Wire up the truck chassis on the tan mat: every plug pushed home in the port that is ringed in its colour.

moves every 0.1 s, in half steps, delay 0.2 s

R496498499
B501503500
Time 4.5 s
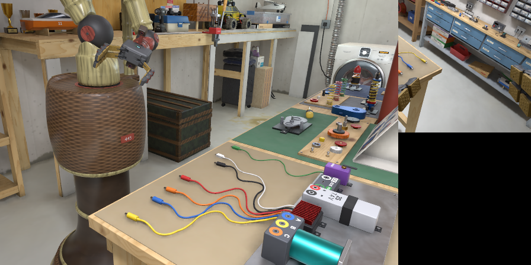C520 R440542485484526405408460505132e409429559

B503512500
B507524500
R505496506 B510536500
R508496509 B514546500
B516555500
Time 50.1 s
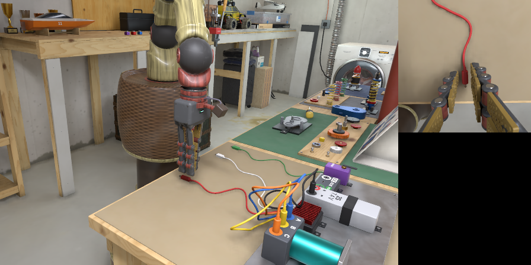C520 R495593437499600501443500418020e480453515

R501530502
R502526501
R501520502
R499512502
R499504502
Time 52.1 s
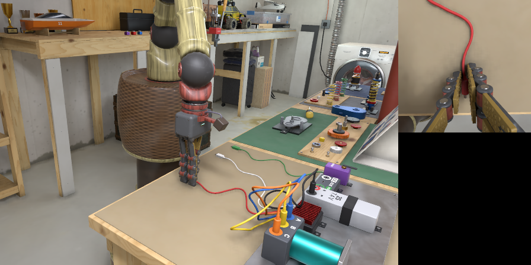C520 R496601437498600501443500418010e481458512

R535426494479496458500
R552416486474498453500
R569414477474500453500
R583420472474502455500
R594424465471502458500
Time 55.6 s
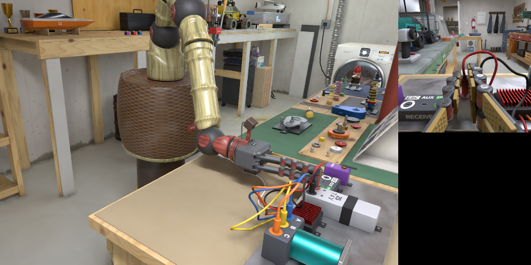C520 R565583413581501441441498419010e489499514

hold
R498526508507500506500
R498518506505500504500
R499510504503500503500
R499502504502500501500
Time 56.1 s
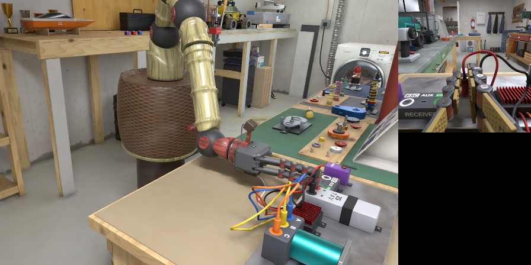C520 R565584413581501441441498419010e489500514

R499500504
hold
hold
R499500504499502502510
hold
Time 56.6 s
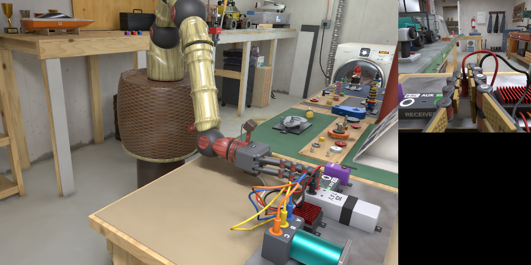C520 R565584413581501441441498419010e489499514

R499500504502500501500
hold
hold
R501492502
R493492510503500505500
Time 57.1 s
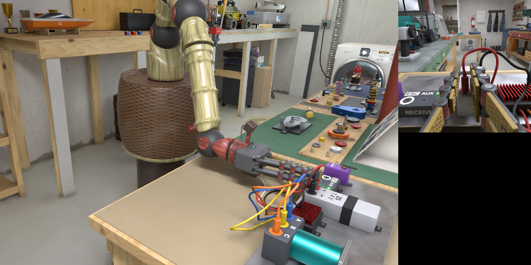C520 R565585413581502441441499419020e489499514

R479490523511500514500e487466523
R462490545520500525500
R449488573528500533500
R445488594537498538500
R446490611543494540500
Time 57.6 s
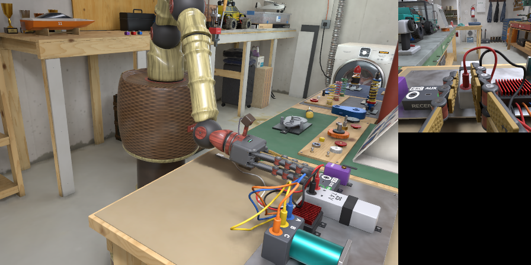C520 R561584417580513442441499419020e486491519

R452496621545492538500
R457498627548488535500
R462500630551486532500
R467502628551482532500
R471506627550480529500
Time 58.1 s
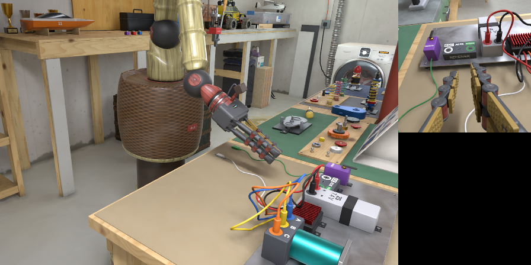C520 R547583444571556458444509418020e481459534

R477508622547478531500
R479514621546478534500
R481516613540480541500
R483522599532484547500
R488522578521490550500
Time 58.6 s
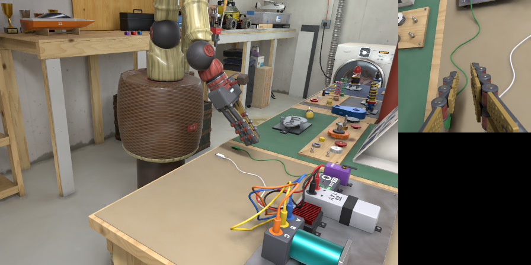C520 R540584475555583496451529417020e482441537

R490522555508496550500
R494520536498502549500
R496516520493506544500
R499514510490508535500
R499508504490506526500
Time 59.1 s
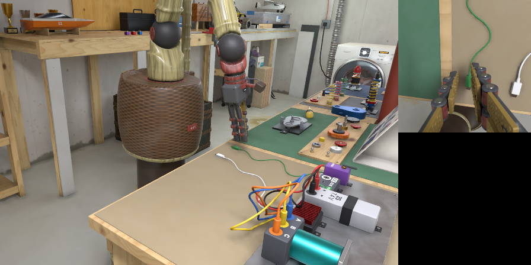C520 R536589492521597512447521418020e494436540

R497504503493504517500
R498500501495504509500
hold
R499498502499500502500
hold
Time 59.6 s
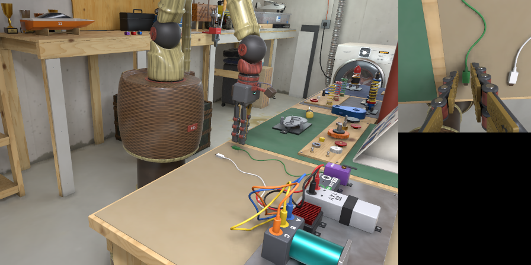C520 R535593493497600504440501420020e502437542

hold
hold
hold
R496498501
hold
hold
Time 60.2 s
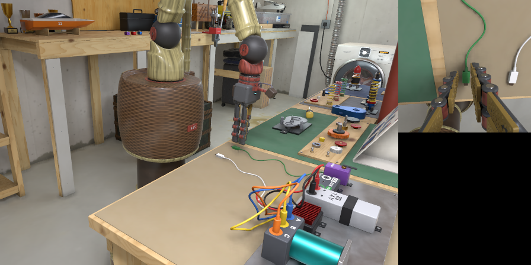C520 R535593493496600503439500421020e502437542

hold
R498508501500502500500
R498520501500504500500
R498528501500504500500
R498528501
R498522501498502499500
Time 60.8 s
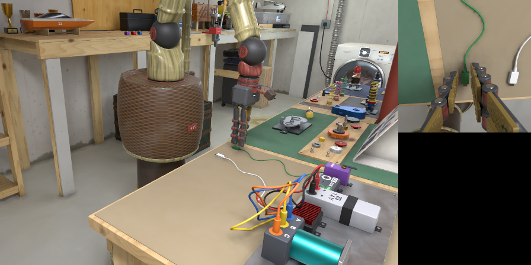C520 R535595493496600504438500421020e503439540

R498514501
R499506502
hold
hold
R499502502502500501480
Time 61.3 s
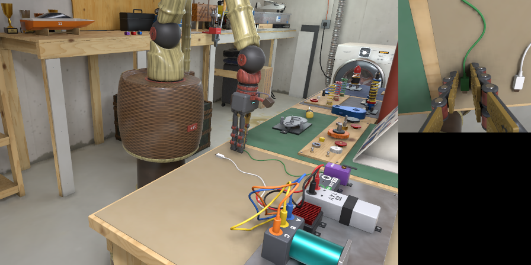C520 R535600493496600503437500422020e504442538

hold
hold
hold
hold
hold
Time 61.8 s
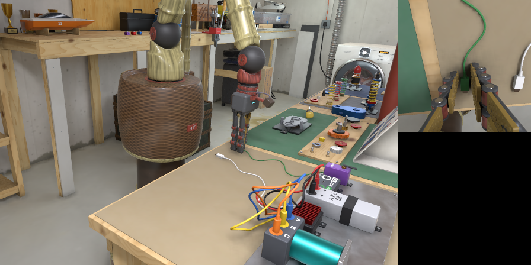C520 R535600493496600503437499423020e505442538

hold
hold
hold
hold
R499500504501498498500
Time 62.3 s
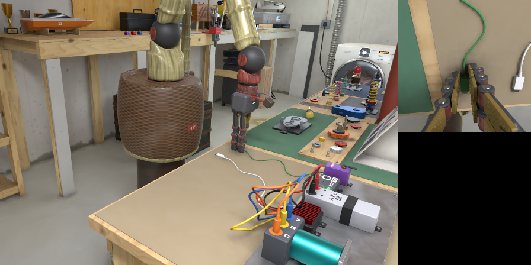C520 R535600493496600503437500423013e505442538

R499496502503496490500
R501488502505496483500
R502476499506494473500
R502462492506492464500
R508452479502494457500
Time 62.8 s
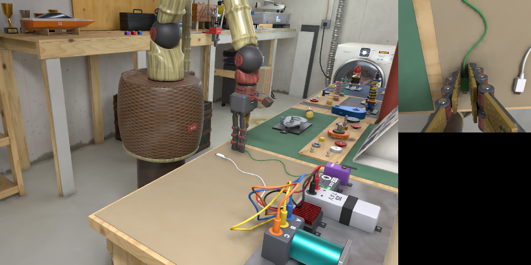C520 R535600493501600505438505421013e502441538

R515444465496496455500
R525436445486502454500
R533428424478506454500
R542426406469512457500
R547430395463514462500
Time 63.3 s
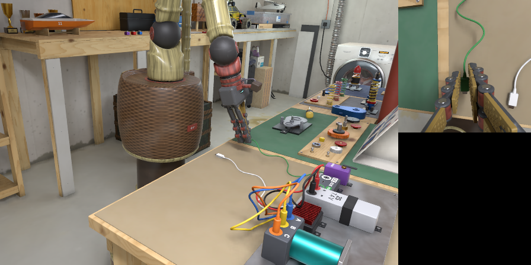C520 R539588486535593505447524419013e489437539

R554438389458514467500
R555444385455514470500
R557454383455514470500
R557462383455512470500
R559476384453510468500
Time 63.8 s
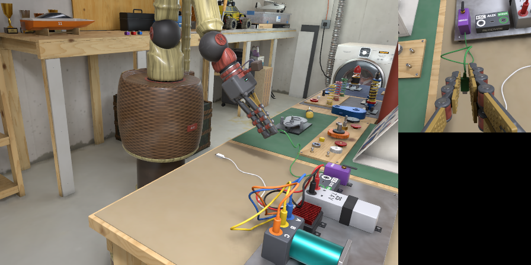C520 R552573459562574474445517418013e484441542

R559488386452508465500
R552512401453506461500
R541532416456504460500
R525550443463504462500
R513558469470502466500
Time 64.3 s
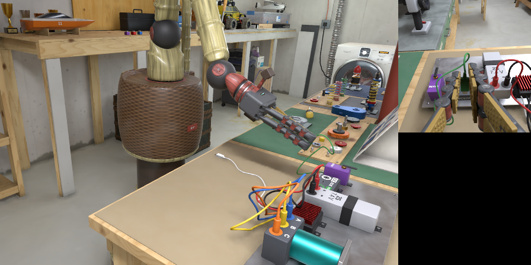C520 R567570430576539447442502418013e488466534

R503550490478502475500e516606453
R499536504484500483500
R498514506
hold
hold
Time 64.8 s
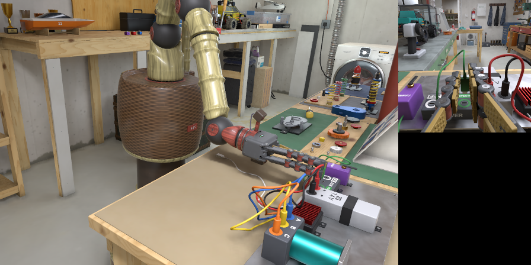C520 R571583421580506441441498419013e492494522

hold
hold
hold
hold
R501496504
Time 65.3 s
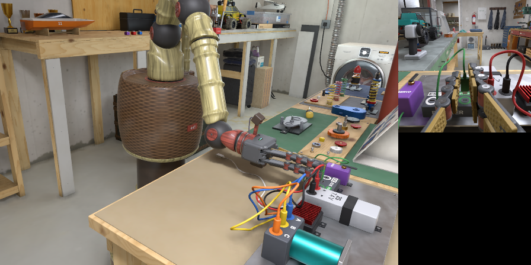C520 R570584422581504441441498419013e492496522

hold
R501496502
hold
hold
R499500504497500495500
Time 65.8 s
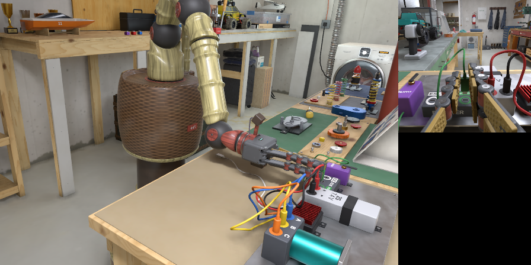C520 R571584422581504441441498419013e492496522

R497506503495500494500
R497512503497500495500
R499510502
R499508504
R501506504
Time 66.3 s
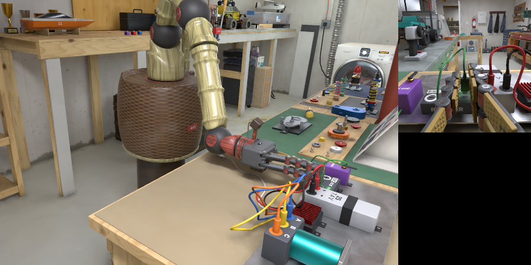C520 R570586422581501441441498419013e492499521

R499508504
R498512506501500502500
R498518508503500505500
R498522508
R495528509505500506500
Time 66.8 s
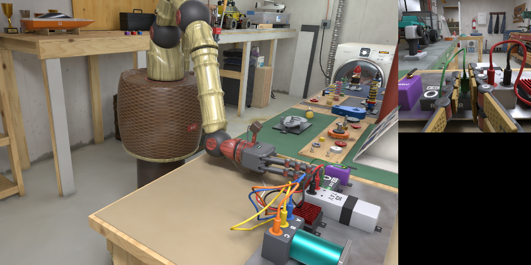C520 R570588422581500441441498419013e492502520

R495530511507500506500
R495530511
hold
R495524509505502506500
R498516508503502503500
